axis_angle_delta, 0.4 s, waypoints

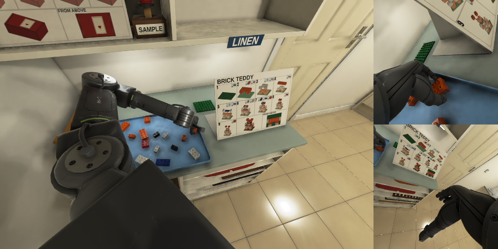R 351 -240 295, 0 0 -100, 92 39 0, 81, tips 13 -10 103, 18 89 104, 3 90 105, -11 90 102, -24 88 86. L 441 313 23, 0 0 -100, -93 -36 0, 26, tips 13 -13 105, 13 -66 105, 5 -37 63, -8 -34 56, -18 -33 50. Base. Head 43 49. Camera 109 53 541, 48 45 -75, 68 -73 0

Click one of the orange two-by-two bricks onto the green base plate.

right position: 0.0 0.0 0.0; thumb: 0.0 0.0 0.0
left position: 0.0 0.0 -0.2; gripper: 1.4; thumb: 0.0 -0.8 0.0; index: 0.0 0.9 0.0; middle: 0.0 -0.1 0.0; ring: 0.0 -0.1 0.0; little: 0.1 0.0 0.0
base: 0.0 0.0 0.0
head: -0.1 0.0
